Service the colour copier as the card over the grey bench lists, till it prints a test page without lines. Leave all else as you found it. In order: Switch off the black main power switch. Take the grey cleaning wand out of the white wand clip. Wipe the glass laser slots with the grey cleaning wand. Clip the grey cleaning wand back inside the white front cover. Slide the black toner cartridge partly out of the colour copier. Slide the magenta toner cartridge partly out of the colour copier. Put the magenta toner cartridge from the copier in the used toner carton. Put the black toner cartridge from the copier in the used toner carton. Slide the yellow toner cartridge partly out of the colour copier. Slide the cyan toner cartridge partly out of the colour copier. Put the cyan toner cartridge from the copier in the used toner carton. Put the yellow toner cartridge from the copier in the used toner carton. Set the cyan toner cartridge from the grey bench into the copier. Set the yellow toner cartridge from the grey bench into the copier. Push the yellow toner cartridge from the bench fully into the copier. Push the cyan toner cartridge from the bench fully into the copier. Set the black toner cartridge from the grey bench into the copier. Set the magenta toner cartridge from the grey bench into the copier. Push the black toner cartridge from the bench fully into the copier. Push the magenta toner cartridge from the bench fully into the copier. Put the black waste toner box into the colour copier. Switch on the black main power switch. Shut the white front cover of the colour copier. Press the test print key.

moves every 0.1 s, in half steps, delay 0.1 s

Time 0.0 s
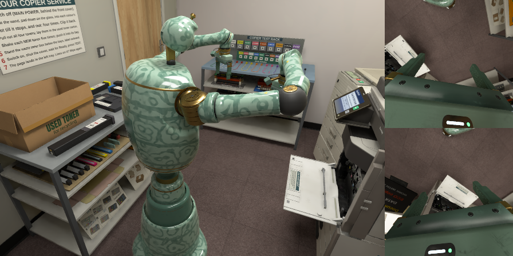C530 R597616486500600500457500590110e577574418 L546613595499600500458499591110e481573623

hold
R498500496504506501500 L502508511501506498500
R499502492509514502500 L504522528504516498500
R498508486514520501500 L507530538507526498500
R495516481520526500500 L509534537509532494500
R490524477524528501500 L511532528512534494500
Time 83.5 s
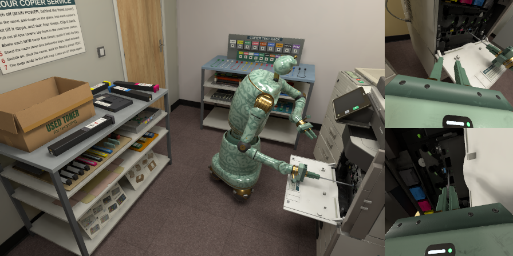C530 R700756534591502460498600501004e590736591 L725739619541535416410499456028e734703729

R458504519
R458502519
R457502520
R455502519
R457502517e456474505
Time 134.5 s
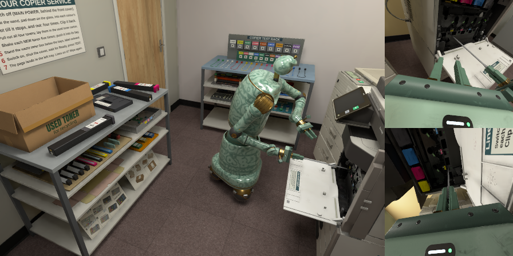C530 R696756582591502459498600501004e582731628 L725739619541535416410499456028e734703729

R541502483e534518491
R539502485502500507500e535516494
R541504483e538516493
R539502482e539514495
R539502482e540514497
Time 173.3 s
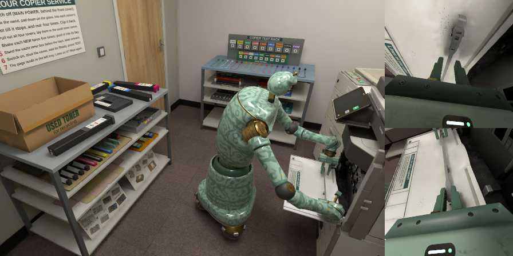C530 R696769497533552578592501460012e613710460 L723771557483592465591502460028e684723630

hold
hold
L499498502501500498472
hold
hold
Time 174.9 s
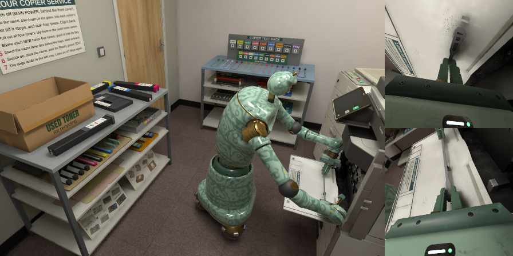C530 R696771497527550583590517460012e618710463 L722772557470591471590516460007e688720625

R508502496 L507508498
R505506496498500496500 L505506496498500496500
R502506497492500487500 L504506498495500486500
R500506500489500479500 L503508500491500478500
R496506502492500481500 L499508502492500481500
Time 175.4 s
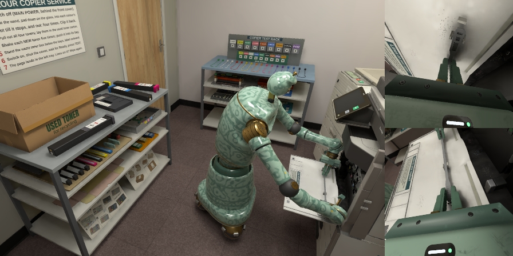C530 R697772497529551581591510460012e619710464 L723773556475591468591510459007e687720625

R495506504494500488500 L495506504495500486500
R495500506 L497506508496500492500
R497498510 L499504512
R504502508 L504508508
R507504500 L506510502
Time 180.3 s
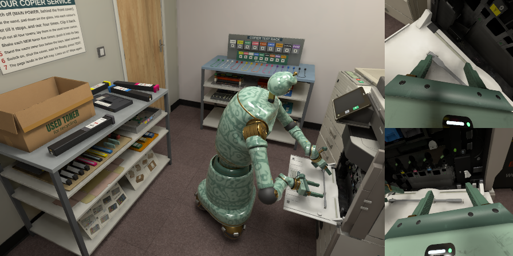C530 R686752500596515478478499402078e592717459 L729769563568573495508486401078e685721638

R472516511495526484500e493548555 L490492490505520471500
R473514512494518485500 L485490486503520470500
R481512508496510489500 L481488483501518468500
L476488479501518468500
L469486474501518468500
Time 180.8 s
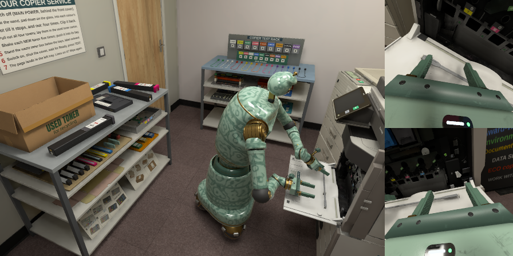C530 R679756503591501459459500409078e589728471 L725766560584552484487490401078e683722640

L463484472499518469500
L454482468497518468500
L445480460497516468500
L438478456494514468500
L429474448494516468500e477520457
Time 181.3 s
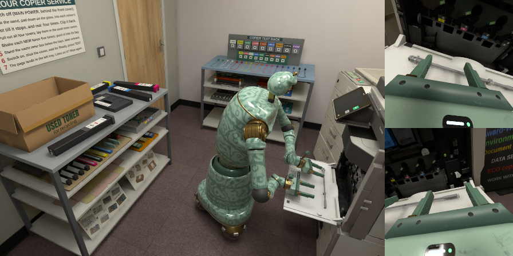C530 R679756503591501458458500409078e589728472 L714762551592524468468496405078e679726636

L431476452493514472500e479516459
L446482462494510478500e481514465
L467490477497506488500
L487494490
hold
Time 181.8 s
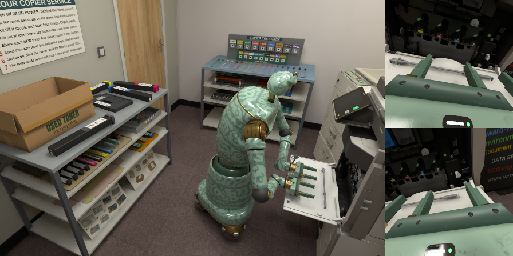C530 R679756503591501458458500409078e589728472 L699757540591502458458500409078e674730627

hold
hold
hold
B500501500
B501509500
B504524501
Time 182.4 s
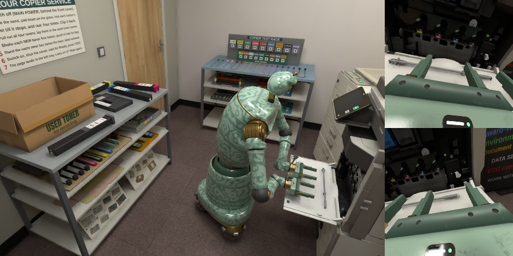C530 R679756503591501458458500409078e589728472 L699756540591502458458500409078e674730627

R500498503500500500500 B506538502
B507547503
B507549503
B507544503
B505533502
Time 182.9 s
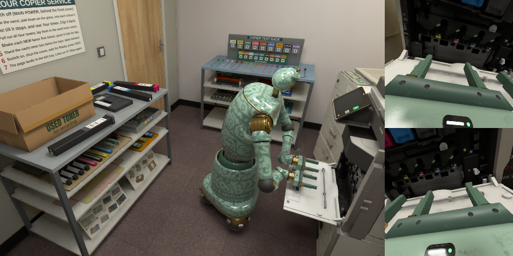C530 R692756523591501459459500409078e601728489 L712756561591502459459500409078e685730645

B502517501
hold
hold
hold
hold
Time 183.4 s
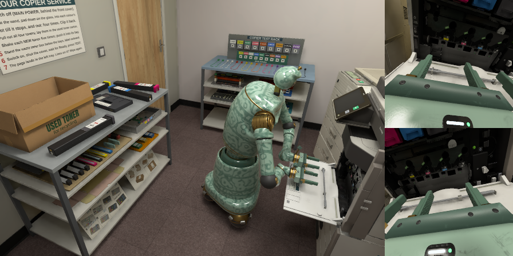C530 R696756529591501459459500409078e606728497 L715756566591502459459500409078e689730653

hold
hold
R500494500e492498504 L500494500e492500504
R500482500e479494511 L500482500e479494511
R499468502e471482518 L499468502e468484516
R499456502500500497500e469472521 L499456502500500497500e465472516
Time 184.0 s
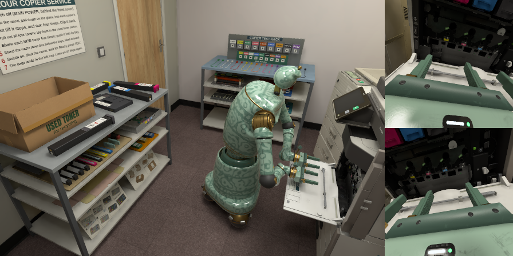C530 R696754529591501460460500409078e604727498 L715755566591502459459500409078e687730654

R499448502e469466521 L499448502e466466515
R497448500e471464518 L499448502e469464511
R497452500e476464515 L500452500e473464509
R500460500e484464515 L500460500e476464505
R500462500e486464515 L497460500e476462505
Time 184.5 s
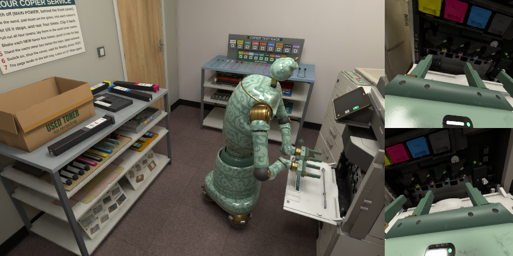C530 R696741529591500459459500409078e597718503 L715741567591501459459500409078e679721658

R499460502e484462515 L497458500e476462505
R499458502e484462515 L499458502e478460503
R500460500e485462516 L500460500e478460503
R500458500e485462516 L500458500e478462503
R499460502e485464516 L499462502e478462503
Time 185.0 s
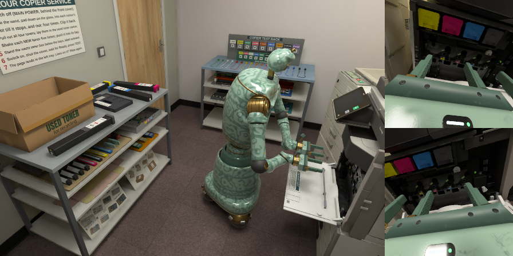C530 R696730529591499460460500409078e593708507 L715730566591500459459500409078e672710659

R499462502e486464515 L499462502e479462501
R498462499e485464516 L499462502e476464502
R498460499500500503500e484464518 L500460500e473464502
R499466502e483466522 L497468500500500503500e472464501
R499478502e486470525 L499478502e471466498
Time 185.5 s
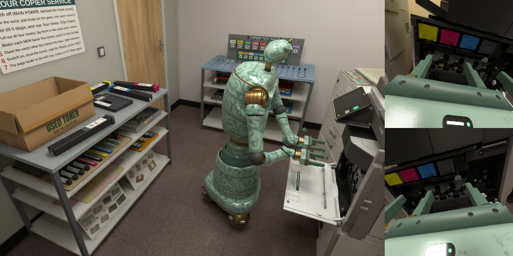C530 R696719529591500460460500409078e589698512 L715719566591501459459500409078e666700659

Re489486522 Le474486498
hold
hold
L500496500
hold
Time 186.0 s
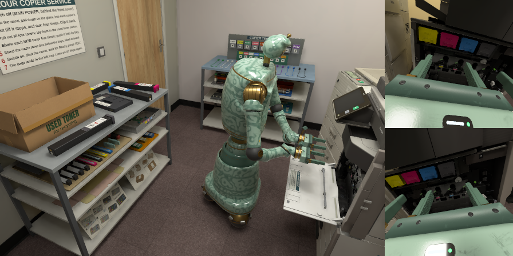C530 R696717529591501460460500409078e586695516 L715717567591502459459500409078e661696659

R500496500
R518496493 L518496493
R543496483 L543496483
R568496474 L568496474
R585494467 L583494467
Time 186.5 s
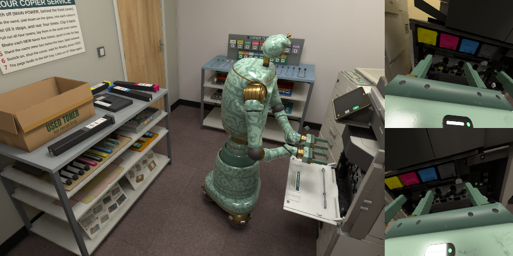C530 R700716527591501460460500409078e590694516 L719717565591501459459500409078e663695657

R592494465 L589492465500500500500
R591494463503500500500 L589492465498500499500
R579494469 L579494469
R562496474 L559496475
R547498481 L545498481
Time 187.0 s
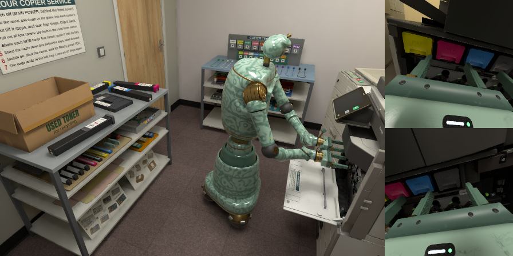C530 R724715518591500459459501409078e609691518 L743715555591500459459499409078e673688642

R536498485 L535498484
R526498489 L524498488
R516498492 L516498492
R508500496 L508498496
hold
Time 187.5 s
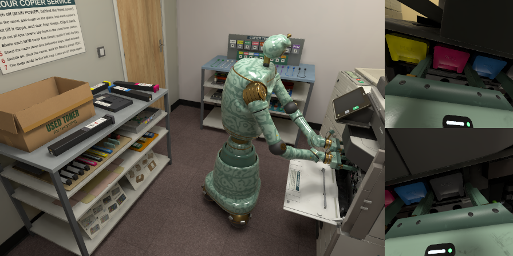C530 R733716514591501460460501409078e618688520 L752715551591500459459499409078e676683634

hold
R501498498500498500460 L500500500500500500460
R501498498500498500460 L500500500500500500460
R503498500500500500490 L500498500500500500460
R503498500500500500490 L500498500500500500490
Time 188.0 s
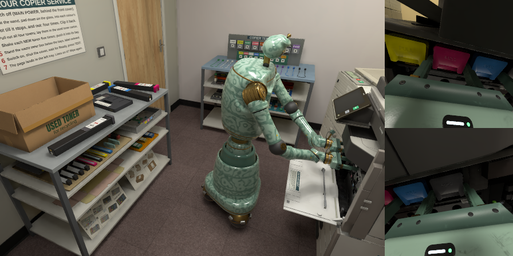C530 R733716514591501459459501409067e618688520 L752715551591500459459499409070e676683634

R503498500500498500490 L500498500500500500490
L500498500500500500490
hold
L489498504
L474498511
L445500523
L415502536
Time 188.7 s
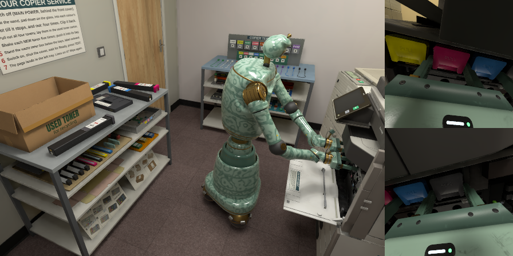C530 R733716514591501459459501409067e618688520 L751715552591501459459500409070e676684636

L400502542
L396502544e460536570
L393502545e458530566
L392502546
L392502546
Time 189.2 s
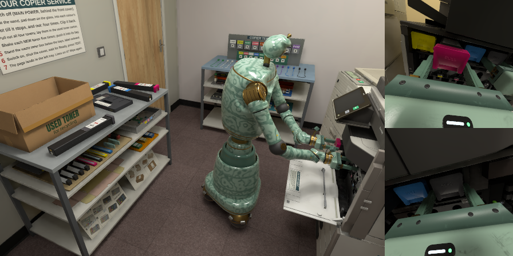C530 R733716514591500459459501409067e618688520 L729715562591501459459499409070e667693653

L392500546
L392500546
L392500546
L392502546
L391500545e446508542
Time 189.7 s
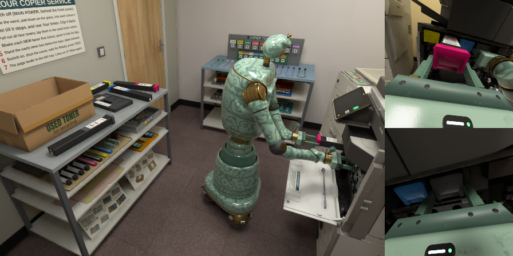C530 R733716514591500459459501409067e618688520 L703715573591501459459499409070e654698667

L405500539
L430500530
L455500519
L473500509
hold
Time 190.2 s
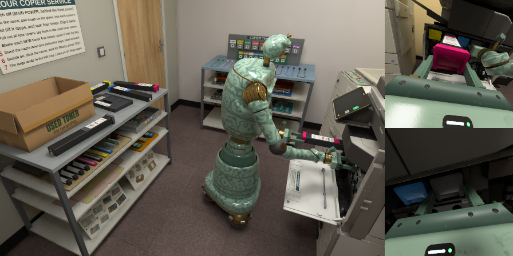C530 R733716514591500459459501409067e618688520 L685715581591500459459499409070e644699674

hold
R488498506 L488500506500500500524
R469498514
R437498530
R410498542 L497498500502500501500
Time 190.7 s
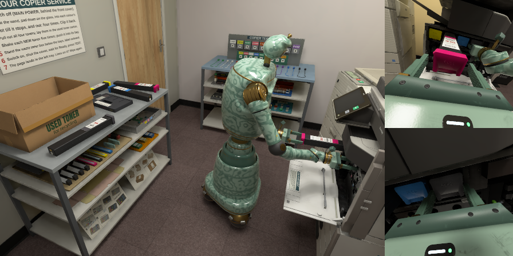C530 R732715514591501459459501409067e616688519 L684715582591501459459499409094e643699675

R398500545 L498496499504500508500
R394500547e414518487 L500492500507500518500
R395498549 L500488500512500527500
R394498550 L503486500514500531500
R394498547 L501486498514500531500
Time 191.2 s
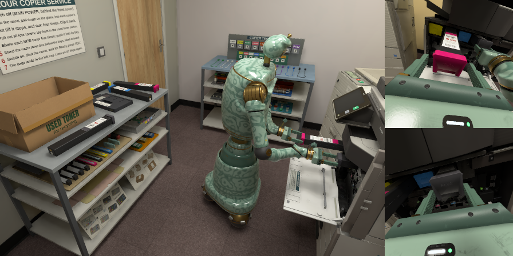C530 R708715525591501459459501409067e596694516 L684714582590515460459499409094e643699676

R395498549 L500488500514500531500
R395498549 L500490500510500523500
R399498547 L498494499504500511500
R431496531
R468496516 L499498502
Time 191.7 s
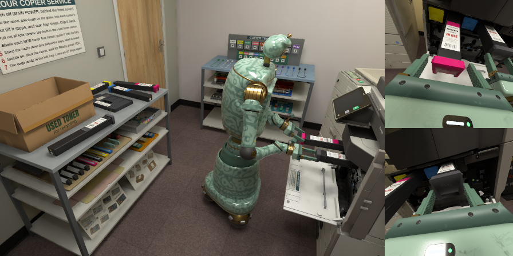C530 R683715535591501459459501409067e576695518 L685711581584539462459500409094e641700674

hold
hold
R471500515e487498498 L515496494504498508500
R451500525 L534492485508498519500
R433500532 L541492483511500526500
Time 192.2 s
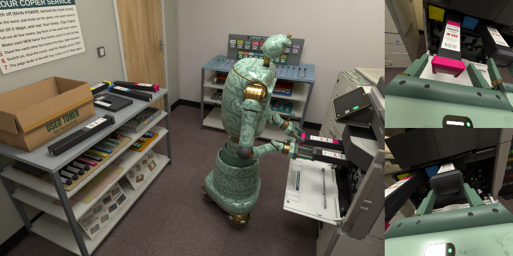C530 R679715537591501459459501409067e573695518 L686711581583542463460500408094e641700672

R428498536498498499500 L535494487513500530500
R435498533 L530496487513500532500
R451498525498498499527 L527500488513500532500
R469498517 L535502484514500531500
L546504479514500531500
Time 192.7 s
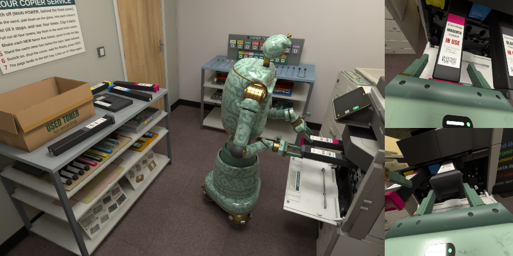C530 R666715544591501459459500409073e564694520 L697711576568567470460499408094e643701658

L558510474512500527500
R501500498502500501500 L569514469509500522500
R505496496504500508500 L571512469507500518500
R512494494507500518500 L570512470505500514500
R519492492511500526500 L555510477503500510500
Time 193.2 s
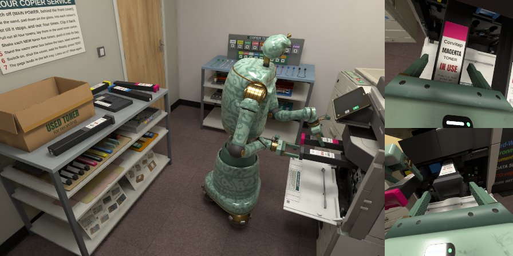C530 R664715544591503460460501408094e563693520 L713714569550584478460500409094e653696639

R523490490513500530500 L538506486502500507460
R523488490514500531500 L520502493502500501460
R522488491514500531500e522504497 L507500498500500500460
R522488491513500532500 L500500500500500500460
R522490491513500532500 L500498500500500500490
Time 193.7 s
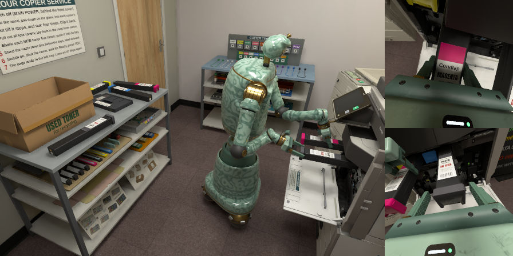C530 R670712542587532462460500409094e566694518 L722715565545587480459500409062e661692634

R523494490514500531500 L500496500502500504490
R524498491516500532500 L497492500502500507490
R526500489515500534500 L484492508
R528502489513500532500 L464496518
R534504485514500531500 L439498527
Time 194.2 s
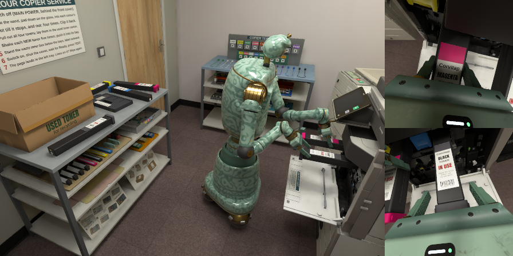C530 R677711538572562468460500409094e577697523 L722715565543588480459499409062e660692633

R543504483514500531500 L426496532
R557506478512500527500 L423496532
R566510472510500520500 L422496534
R570512470508500516500 L421496535
R566510472505500514500 L422496534e447514527
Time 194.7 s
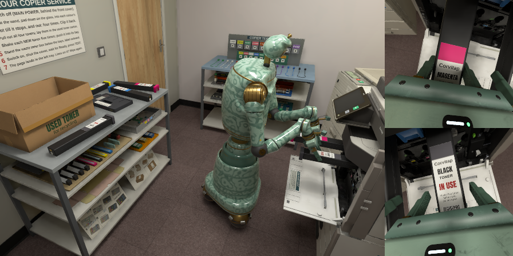C530 R692714532553581477460500408094e598698528 L706715572543588480459499409062e647698639

R553508477504500511500 L415492536e451512535
R535504484504502505460 L411490538e442510534
R516500492502502501460 L429488531e446506524
R505500496500500500460 L453490519e464504518
R501502498500500500490 L476492509
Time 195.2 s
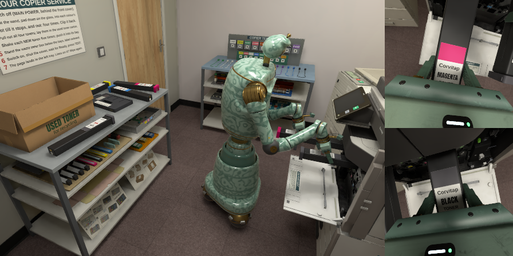C530 R704716527546587480459500409062e612693527 L685713581542589481460499409062e633701647

R501502498500500500490
R501502498500500500490
hold
hold
L500496500500500497500
hold
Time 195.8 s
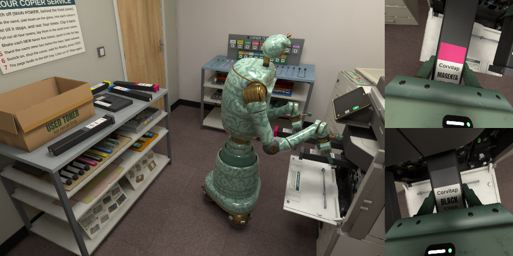C530 R704716527546587480459500409062e612693527 L682713582542589481460499409062e631701648

hold
R503496500500498503500 L496510525496502492500
R500492500502498507500 L494524551492504487500
R485492506 L492536574491506486500
R465498516 L493542585492508484500
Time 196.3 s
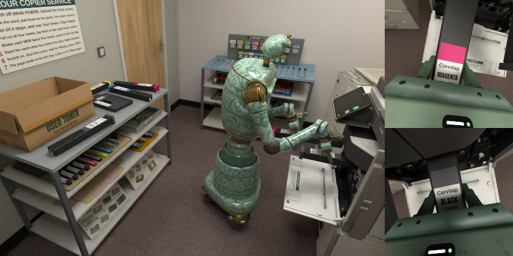C530 R704715527543588481459500409062e613693528 L681717590547585477458499409062e633702660

R441498528 L494542591492510484500
R426496534 L497538596494512485500
R425498536e443522529 L505532596495514486500
R423498535 L512528597498516489500
R422496536502500501500 L519518600499516492500
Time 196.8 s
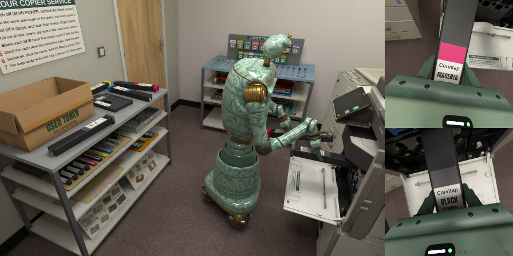C530 R690715533544588480459500409062e603697532 L682728615555576465447500415062e643687702

R422496536 L527508601500516493500
R415494539 L532496597504518495500
R411490541 L537484593505518496500
R429488531 L541472591505516496500
R453488519 L542464587507514498500
